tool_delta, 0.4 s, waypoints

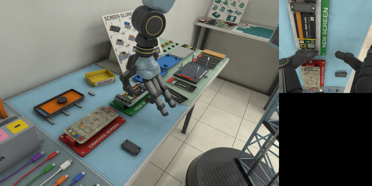R 39 417 587, 0 100 0, 82 0 -57, 53, tips 0 -39 162, 30 124 158, 0 37 164, -30 125 157. Camera 1285, 5 56 83, 100 -10 0

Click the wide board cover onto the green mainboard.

R368572506500500501501t500500500i500501499m500500500r500500500
